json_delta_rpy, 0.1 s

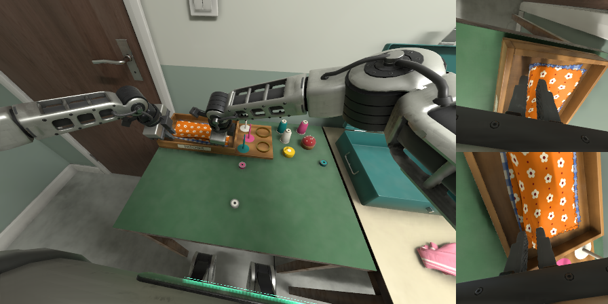R 519 100 830, 39 9 -92, 92 -3 39, 14. L 518 298 826, 39 -9 -92, 92 5 39, 14. Base. Head 9 50. Camera 117 12 1239, 64 10 -76, 15 -99 0

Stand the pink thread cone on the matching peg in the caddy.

{"right": {"position": {"x": -6.3, "y": -0.4, "z": 15.8}, "rotation": {"roll": 0.1, "pitch": 1.0, "yaw": 0.0}}, "left": {"position": {"x": -5.9, "y": 0.1, "z": 14.8}, "rotation": {"roll": -0.1, "pitch": 0.7, "yaw": 0.0}}}
